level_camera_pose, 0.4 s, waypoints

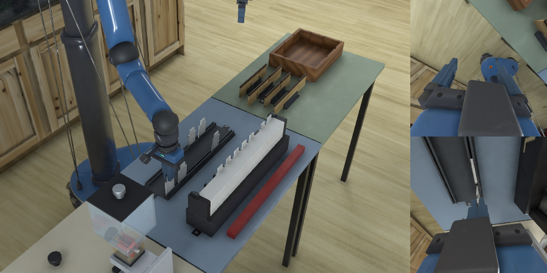R -113 1110 1093, 0 100 0, 82 0 -58, 5. L 171 1000 2015, 0 100 0, -11 0 -99, 94. Base. Camera 1202, 0 65 76, 100 0 0
R472778523500600500582500442005 L543750754500600500489500401094 B500500500

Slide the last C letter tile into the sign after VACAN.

R472775523500600500582500442000
